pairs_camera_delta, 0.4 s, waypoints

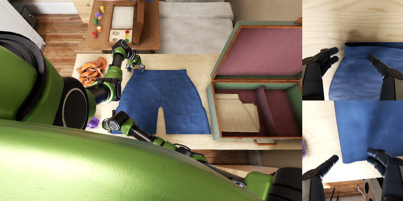R -220 174 898, 0 36 93, 100 5 -2, 66, tips 0 -42 145, 12 41 146, -12 41 146. L -110 -221 1050, 0 36 93, 100 9 -3, 66, tips 0 42 146, 12 -41 147, -12 -41 147. Base. Head 22 69. Camera 939, 0 -36 -93

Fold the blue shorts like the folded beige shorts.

R: position x=-10 y=+4 z=+3 rotation rx=-0.1 ry=+0.4 rz=+0.9 grip=+1 thumb thumb_x=+0 thumb_y=+0 thumb_z=+0 index index_x=+0 index_y=+0 index_z=+0 middle middle_x=+0 middle_y=+0 middle_z=+0 | L: position x=+2 y=-1 z=+5 rotation rx=+0.1 ry=+0.0 rz=+0.0 thumb thumb_x=+0 thumb_y=+0 thumb_z=+0 index index_x=+0 index_y=+0 index_z=+0 middle middle_x=+0 middle_y=+0 middle_z=+0 | base forward=+0 left=+0 turn_left=+0.0 | head pan=-0.1 tilt=+0.0
